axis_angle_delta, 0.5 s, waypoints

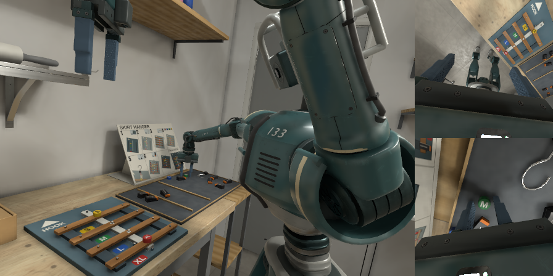R 272 -728 22, 0 0 -100, -100 -3 0, 36. L 467 112 454, 0 0 -100, 0 -100 0, 110. Base. Camera 317 542 425, -11 -98 -15, -99 9 13

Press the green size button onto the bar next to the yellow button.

right position: 0.0 0.0 0.0; rotation: 0.71 0.70 -0.03 0.5; gripper: 1.4
